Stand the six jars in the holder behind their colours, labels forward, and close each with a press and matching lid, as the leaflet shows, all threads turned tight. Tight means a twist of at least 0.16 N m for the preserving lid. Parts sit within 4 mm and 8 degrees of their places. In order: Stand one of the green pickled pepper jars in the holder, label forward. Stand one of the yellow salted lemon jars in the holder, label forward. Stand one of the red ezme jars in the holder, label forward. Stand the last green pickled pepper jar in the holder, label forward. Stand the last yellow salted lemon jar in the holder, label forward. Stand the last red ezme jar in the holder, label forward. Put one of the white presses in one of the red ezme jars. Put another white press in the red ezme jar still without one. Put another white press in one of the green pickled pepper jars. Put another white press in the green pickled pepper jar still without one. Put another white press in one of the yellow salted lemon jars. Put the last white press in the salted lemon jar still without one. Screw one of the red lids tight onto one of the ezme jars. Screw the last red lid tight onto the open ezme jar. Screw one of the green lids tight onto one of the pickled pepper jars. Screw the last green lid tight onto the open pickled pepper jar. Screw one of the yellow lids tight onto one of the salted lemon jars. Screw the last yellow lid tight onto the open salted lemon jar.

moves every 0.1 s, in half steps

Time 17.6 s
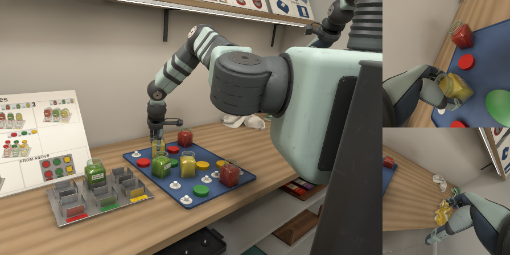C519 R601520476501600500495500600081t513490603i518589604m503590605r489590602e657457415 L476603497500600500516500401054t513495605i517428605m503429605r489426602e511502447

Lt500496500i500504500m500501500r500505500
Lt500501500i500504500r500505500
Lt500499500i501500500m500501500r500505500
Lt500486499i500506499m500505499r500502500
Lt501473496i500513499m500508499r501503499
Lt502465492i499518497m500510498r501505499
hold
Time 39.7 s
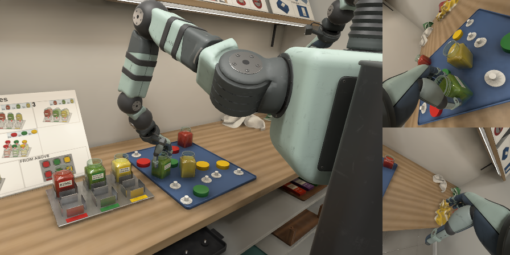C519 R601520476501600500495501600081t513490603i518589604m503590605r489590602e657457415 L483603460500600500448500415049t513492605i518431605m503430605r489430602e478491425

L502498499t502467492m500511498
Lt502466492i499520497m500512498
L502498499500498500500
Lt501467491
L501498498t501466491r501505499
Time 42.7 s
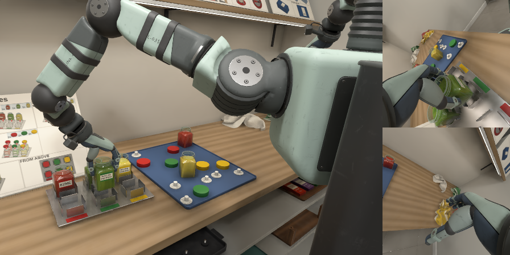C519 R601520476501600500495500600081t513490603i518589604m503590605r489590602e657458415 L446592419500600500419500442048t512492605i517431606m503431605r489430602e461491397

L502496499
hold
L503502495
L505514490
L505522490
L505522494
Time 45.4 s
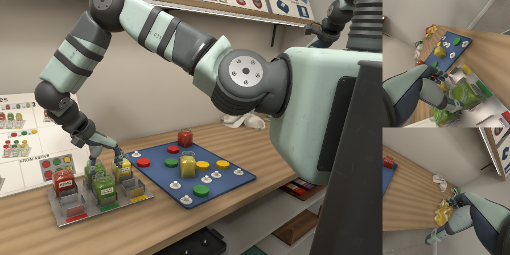C519 R601520477501600499495501600081t513490603i518589604m503590605r489590602e657458416 L449589419500600500427500432066t513500605i517421606m503421606r489420603e463486398

L553480539500430500500r500500499e532444503
L560494543500424500500i500501500m500501500
L560498543498424501500
L561498545500424500500
L561498545500424500500
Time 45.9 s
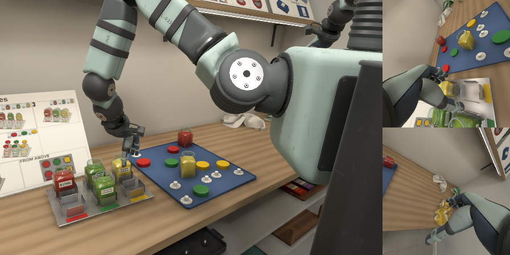C519 R601520477501600499495501600081t513490603i518589604m503590605r489590602e657457416 L464586431500600500488500401067t513501605i517421606m503421606r489420602e472474401

L558500541501426502500
L555500538499428502500
L547498534498438501500
L539498528500450500500
L534500525500456500500
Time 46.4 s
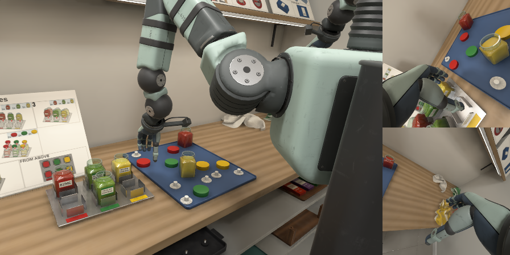C519 R601520477501600499495501600081t513490603i518589604m503590605r489590602e657457416 L477586441500600499546499411067t513501605i517421606m503421606r489420602e490470419

L534500523500456500500
L535500521501456502500
L535500521501456502500
L534500523502456499500e626522524
L538500531502446499500e599512503
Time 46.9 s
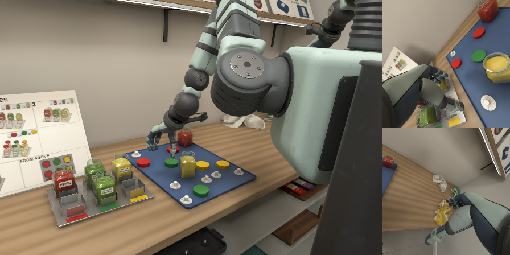C519 R601520477501600499495501600081t513490603i518589604m503590605r489590602e657457415 L487587448500600499577499436067t513501605i517421606m503421606r489420602e529474436

L546500537501432502500e567504495
L554500543501424502500e524500497
L557500546501422502500e507506504
L552500543501426502500e514518511
L547502534499436502500
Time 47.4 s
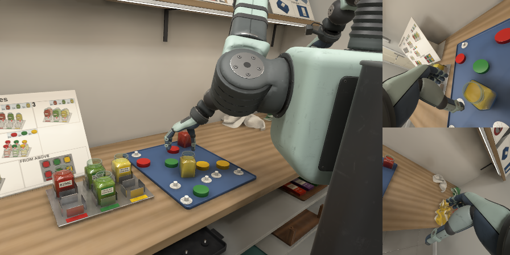C519 R601520477501600500495501600081t513490603i518589604m503590605r489590602e657457416 L500587460500600500600500497067t513501605i517421606m503421606r489420602e538476436

L536504525498452501500
L523504514500468500500
L512502507500482500500
hold
hold
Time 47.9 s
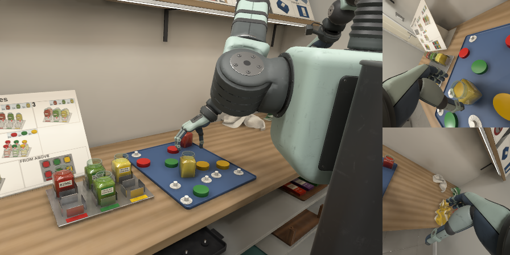C519 R601520476501600500495500600081t513490603i518589604m503590605r489590602e657457415 L507588464500600499597501524067t513501605i517421606m503421606r489420602e540480438

hold
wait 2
L498500499
hold
hold
L497502497
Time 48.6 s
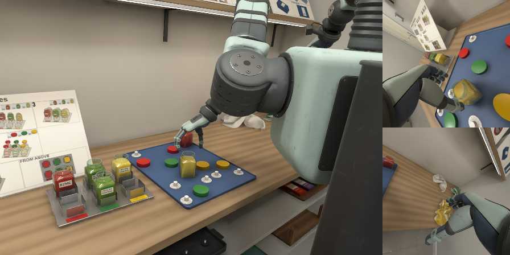C519 R601520477500600499495501600081t513490603i518589604m503590605r489590602e657457415 L506588465500600499597500524067t513501605i517421606m503421606r489420602e540480438

L497516497502502499500
L494536495502506499500
L495554497500506500500
L497560497t500499500m500501500r500503500
L499550498500502500500t500496500i500503500m500504500r500506500
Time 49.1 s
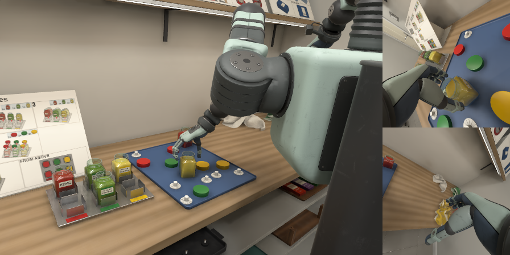C519 R601520477501600500495501600081t513490603i518589604m503590605r489590602e657457415 L505599464500600499598500520067t513501605i517421606m503421606r489421602e539488443

L501532498t500496500m500504500r500506500
L501514498t500496500i500503500m500504500r500506500
Lt500496500i500503500m500505500r500506500
Lt500496500i500503500m500505500r500506500
Lt500496500i500503500m500505500r500505500
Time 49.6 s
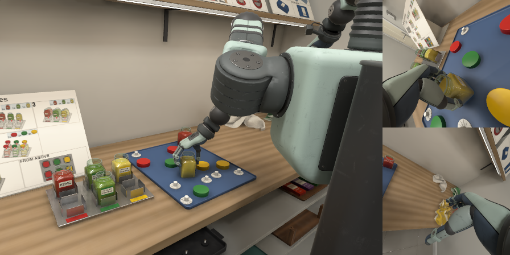C519 R601520476501600500495500600081t513490603i518589604m503590605r489590602e657457415 L506603464500600500598500520055t513495605i517426606m503428606r489430602e539492444

Lt500501500i500503500m500505500r500500501
Li500503500m500505500
Li500503500m500500499
Li500504500
hold
Li500504500
Lt500488500i500505499m500503500r501502499
Lt501475497i500512498m501507499r501503499
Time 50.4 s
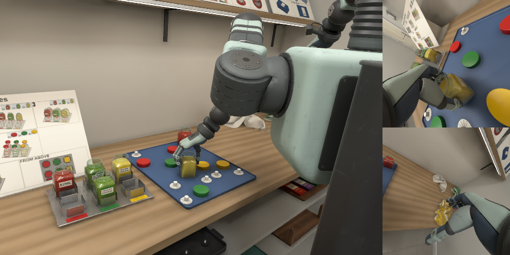C519 R601520477501600500495501600081t513490603i518589604m503590605r489590602e657457415 L506603464500600500598500520050t513495605i517432605m503431605r490431602e539492444

Lt502466493i500517496m501510498r500505499
Li500518497
Lt502466492i499520496m500512498r500505500
hold
hold
Lr501505499
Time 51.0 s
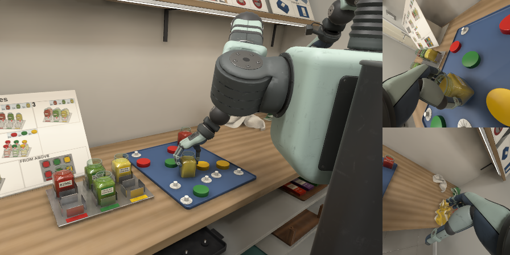C519 R601520477501600500495501600081t513490603i518589604m503590605r489590602e657457415 L506603464500600500598500520048t513493605i517432605m503432605r489432602e539492444

L499496498
L497476497
L496454495500504500500
L491448490502526499500e491448478
L483452484502550499500e485452477
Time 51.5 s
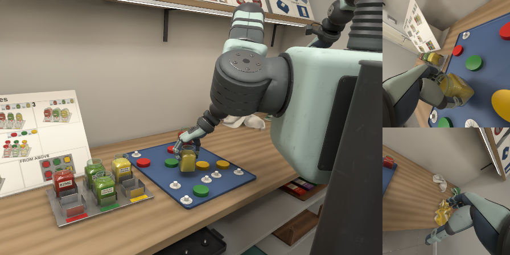C519 R601520477501600499495501600081t513490603i518589604m503590605r489590602e657457415 L504596464500600500599500512048t514493605i517432605m503432605r490432602e538485441

L473460479500562500500e483454478
L467468474500566500500
L464476471499566498500
L464478469499566498500t500466492
L464478469502566499500
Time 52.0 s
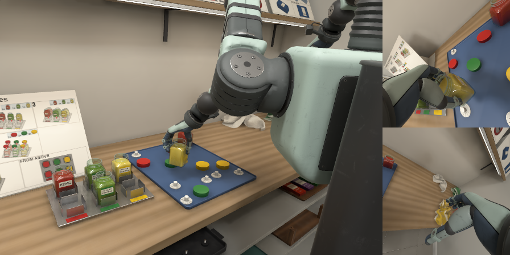C519 R601520477500600499495501600081t513490603i518589604m503590605r489590602e657457415 L496588457500600499588500453048t514493605i517432605m503432605r490432602e531474436

L464478471502564499500
L467480474500560500500e386468458
L470482475500554500500e369472438
L472482477502550499500t499466492i501520496e356478415
L472482477500550500500e357490396
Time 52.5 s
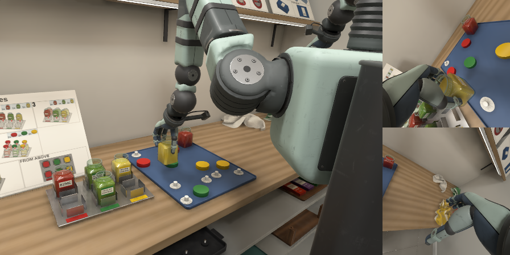C519 R601520477501600499495501600081t513490603i518589604m503590605r489590602e657457415 L487584450500600500553500415048t514493605i517432605m503432605r490432602e499467422

L475482478500552500500e392498402
L472482477500556500500e434500423
L469478474500562500500e468500449
L467476472502568499500e488498479
L467476472502570499500e498502501
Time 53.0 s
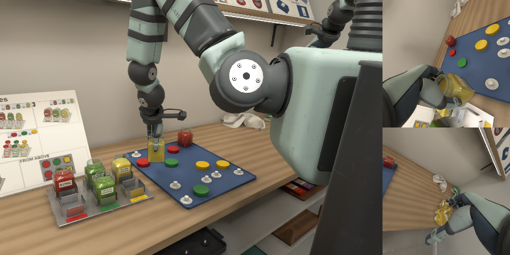C519 R601520476501600500495501600081t513490603i518589604m503590605r489590602e657457416 L479580443500600500502500400048t513493605i518433605m503432605r490432602e482466404

L464478471502568501500e492508500
L464480469500568500500e483512490
L463486467500568500500
L463492467500568500500
L468504470500564500500
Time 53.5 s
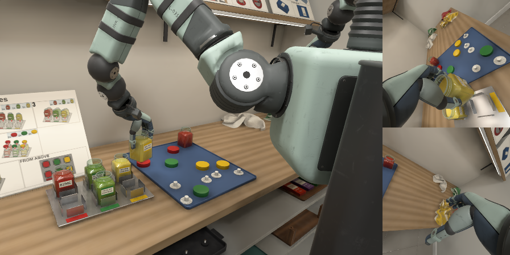C519 R601520476501600500495500600081t513490603i518589604m503590605r489590602e657457416 L468576435500600500441500419048t512493605i518433605m503432605r490432602e477469402

L474520474499560498500
L482540482499544498500
L493560492500520500500
L501560496
L503544497t502466492i499520496m500512497r500505500
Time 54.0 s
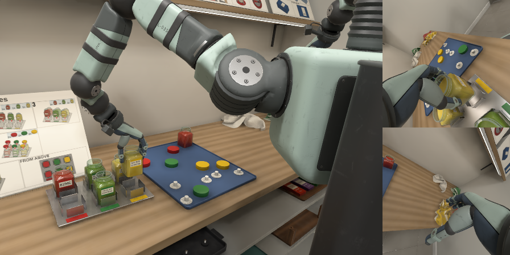C519 R601520477501600499495501600081t513490603i518589604m503590605r489590602e657457416 L464588432500600500419500442048t512493605i518433605m503432605r490432602e469482406

L503522497
L503506497
hold
hold
hold
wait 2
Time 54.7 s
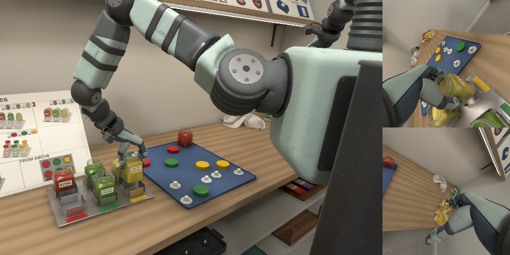C519 R601520477501600499495501600081t513490603i518589604m503590605r489590602e657457416 L464592432500600500419500441048t513493605i518433605m503432605r489432602e467485406

L506496498
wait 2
L501496498
hold
L501498498
L500512494
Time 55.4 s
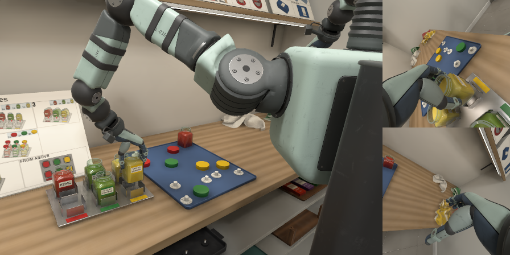C519 R601520477501600499495501600081t513490603i518589604m503590605r489590602e657457416 L464592432500600500419500441048t513493605i518433605m503432605r489432602e468485406

L499526490
L500530492
L501530496
L501528498
L500532494
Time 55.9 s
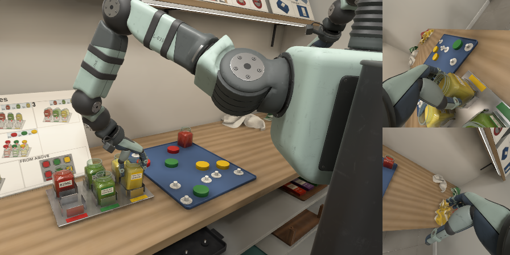C519 R601520476500600500495500600081t513490603i518589604m503590605r489590602e657457416 L464598431500600501419500442048t513493605i518432605m503432605r489432602e465490407

L498526492
hold
L493516490
hold
L493514490
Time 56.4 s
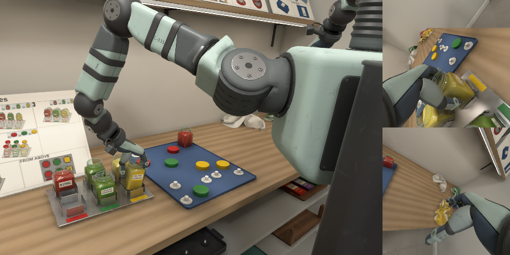C519 R602520476500600500495500600081t513490603i518589604m503590605r489590602e657457416 L465600432499600501419500442049t513494604i518432605m503432605r489432602e465491407

L493502490
L495486489
L496472493
L501458496
L505460496t502465492i499519496m500511498
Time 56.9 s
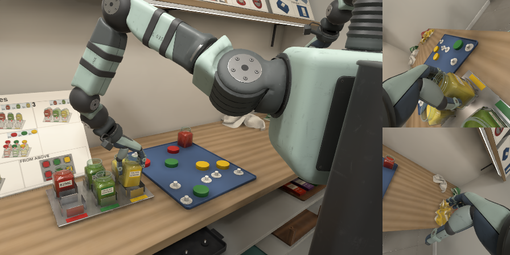C519 R600520477501600500495501600081t513490603i518589604m503590605r489590602e657457416 L463595430500600500419500441049t513494604i518432605m503432605r489432602e466487406

L506470498
hold
L502494499
hold
hold
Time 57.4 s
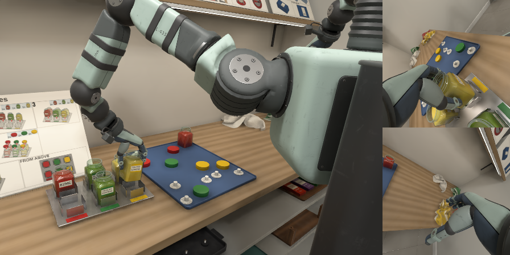C519 R601520477501600499495501600081t513490603i518589604m503590605r489590602e657457416 L464592431500600500419500441049t513494604i517432605m503432605r489432602e468484406

L502500499503502497500
L502506501507502494500
L502512501508502491500
L502514501507502490500
L502512501508500491500
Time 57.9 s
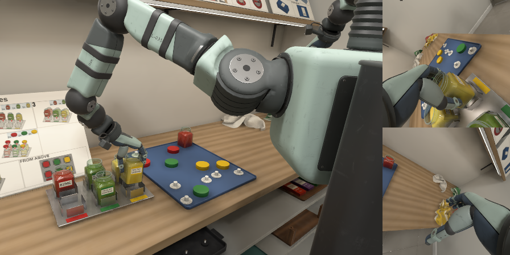C519 R601520476501600500495501600081t513490603i518589604m503590605r489590602e657457416 L464595431506600505418508443049t513494604i517432605m503432605r489432602e463490403

L502508501508500493500
L502502501
hold
L503498497500500500500
hold
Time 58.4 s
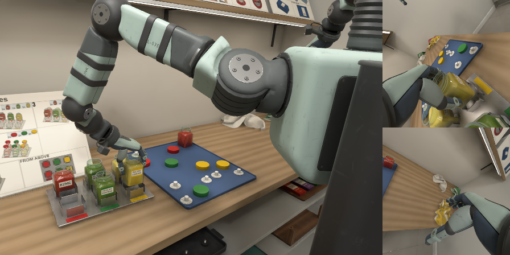C519 R601520477501600500495501600081t513490603i518589604m503590605r489590602e657457416 L464596432510599509419513443049t513494604i517432605m503432605r489432602e461493401

hold
L501500498
L503506497t500465492
L503514497
L504518499
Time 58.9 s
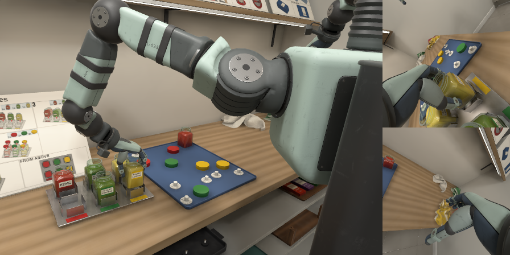C519 R601520476501600500495501600081t513490603i518589604m503590605r489590602e657457416 L464598432510599508419513443049t513494604i517432605m503432605r489432602e461494401

L502520499
L501520498
L501516498
L503512497
hold
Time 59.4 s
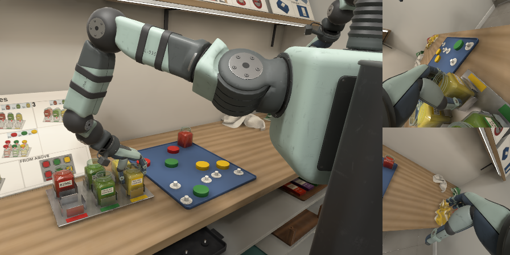C519 R601520477501600499495501600081t513490603i518589604m503590605r489590602e657457416 L464604432510599508419513443049t513494604i517432605m503432605r489432602e459499401

hold
L502502499
L502506499t500473496i500514498m501508499r500503500
Lt500491500i500505500m500503500r500501500
Lt500501500i500499500m500499500r500499500
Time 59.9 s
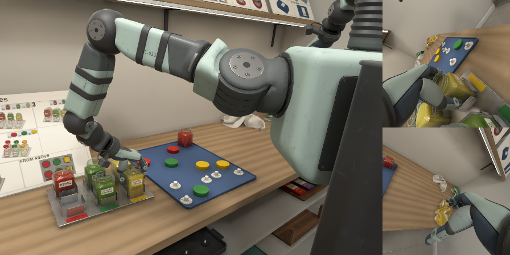C519 R601520476501600500495500600081t513490603i518589604m503590605r489590602e657457416 L465605432510599509419513443049t512495604i517433605m503432605r489432602e459500400

L501502498
L501496498i500499500m500499500r500499500
Lt500500499i500499500m500499500r500498500
L501490498t500502500i500497500m500497500r500497500
L501468498t500505500i500493500m500493500r500494500
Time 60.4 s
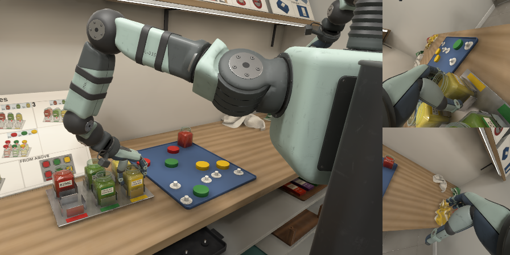C519 R601520477501600499495501600081t513490603i518589604m503590605r489590602e657457416 L464604432510599508419513443054t513497604i517430605m503430605r489430602e459499401

L504446499t500501500i500496500m500496500r500496500
L505428503500496500500t500501500i500495500m500495500r500495500e520442496
L508424512500490500500t500502500i500495500m500495500r500494500
L517444537498476501500t500502500i500496500
L527470563496462501500
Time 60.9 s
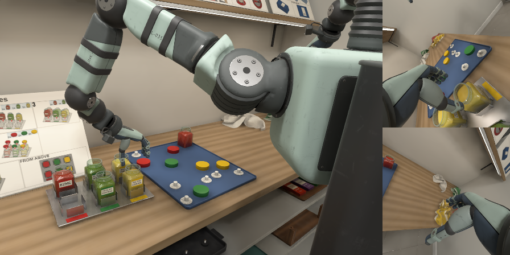C519 R601520476501600500495500600081t513490603i518589604m503590605r489590602e657457416 L466588436509599509424512436067t512501604i517421605m503421605r489421602e465485401

L539488591497450503500
L546496607497442503500
L548498613497438503500
L548498615497436503500
L548500615496436501500
